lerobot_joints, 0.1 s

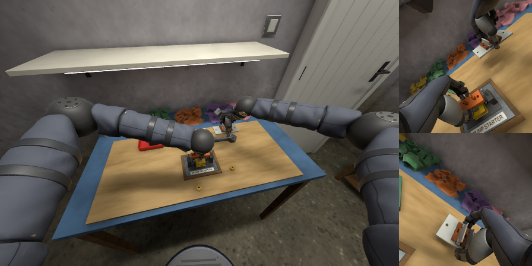R joints 93 38 -102 90 62 -54 54, 649 -155 110, 1 0 -100, 99 17 1, 53, tips 15 13 125, 23 80 125, 6 81 125, -10 43 56, -22 41 51. L joints 96 13 -107 108 54 -84 111, 502 -18 95, 2 -1 -100, -99 -15 -1, 22, tips 14 -27 124, 23 -65 125, 6 -65 125, -10 -43 56, -22 -41 51. Torso joints 650. Base. Head -2 43. Camera 133 -3 566, 73 -2 -69, -3 -100 0
{"right_j1.pos": 92.7, "right_j2.pos": 38.3, "right_j3.pos": -101.8, "right_j4.pos": 90.2, "right_j5.pos": 62.3, "right_j6.pos": -54.2, "right_j7.pos": 53.9, "right_grip.pos": 55, "right_thumb_x.pos": 14.5, "right_thumb_y.pos": 12.9, "right_thumb_z.pos": 124.6, "right_index_x.pos": 23.3, "right_index_y.pos": 80.4, "right_index_z.pos": 124.9, "right_middle_x.pos": 6.2, "right_middle_y.pos": 80.6, "right_middle_z.pos": 125.2, "right_ring_x.pos": -10.0, "right_ring_y.pos": 42.7, "right_ring_z.pos": 56.0, "right_little_x.pos": -21.7, "right_little_y.pos": 41.4, "right_little_z.pos": 51.0, "left_j1.pos": 96.0, "left_j2.pos": 12.8, "left_j3.pos": -107.2, "left_j4.pos": 108.0, "left_j5.pos": 53.7, "left_j6.pos": -84.0, "left_j7.pos": 111.0, "left_grip.pos": 23, "left_thumb_x.pos": 14.5, "left_thumb_y.pos": -27.3, "left_thumb_z.pos": 124.5, "left_index_x.pos": 23.3, "left_index_y.pos": -64.9, "left_index_z.pos": 125.4, "left_middle_x.pos": 5.6, "left_middle_y.pos": -64.8, "left_middle_z.pos": 125.4, "left_ring_x.pos": -10.3, "left_ring_y.pos": -42.8, "left_ring_z.pos": 56.2, "left_little_x.pos": -21.8, "left_little_y.pos": -41.5, "left_little_z.pos": 50.7, "t1.pos": 649.9, "forward.pos": 0.0, "left.pos": 0.0, "turn_left.pos": 0.0, "pan.pos": -1.9, "tilt.pos": 43.2}

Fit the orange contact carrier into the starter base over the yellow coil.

{"right_j1.pos": 92.8, "right_j2.pos": 38.3, "right_j3.pos": -101.8, "right_j4.pos": 90.3, "right_j5.pos": 62.3, "right_j6.pos": -54.2, "right_j7.pos": 53.9, "right_grip.pos": 39, "right_thumb_x.pos": 15.9, "right_thumb_y.pos": 35.5, "right_thumb_z.pos": 121.3, "right_index_x.pos": 22.5, "right_index_y.pos": 68.7, "right_index_z.pos": 123.4, "right_middle_x.pos": 6.0, "right_middle_y.pos": 70.2, "right_middle_z.pos": 122.7, "right_ring_x.pos": -10.1, "right_ring_y.pos": 43.0, "right_ring_z.pos": 55.9, "right_little_x.pos": -21.4, "right_little_y.pos": 41.4, "right_little_z.pos": 50.9, "left_j1.pos": 95.7, "left_j2.pos": 12.6, "left_j3.pos": -107.3, "left_j4.pos": 107.8, "left_j5.pos": 53.6, "left_j6.pos": -84.3, "left_j7.pos": 111.4, "left_grip.pos": 8, "left_thumb_x.pos": 16.9, "left_thumb_y.pos": -50.1, "left_thumb_z.pos": 117.1, "left_index_x.pos": 22.0, "left_index_y.pos": -53.7, "left_index_z.pos": 122.2, "left_middle_x.pos": 5.3, "left_middle_y.pos": -53.5, "left_middle_z.pos": 121.1, "left_ring_x.pos": -10.6, "left_ring_y.pos": -42.3, "left_ring_z.pos": 55.9, "left_little_x.pos": -21.4, "left_little_y.pos": -41.5, "left_little_z.pos": 50.6, "t1.pos": 649.9, "forward.pos": 0.0, "left.pos": 0.0, "turn_left.pos": 0.0, "pan.pos": -1.9, "tilt.pos": 43.2}
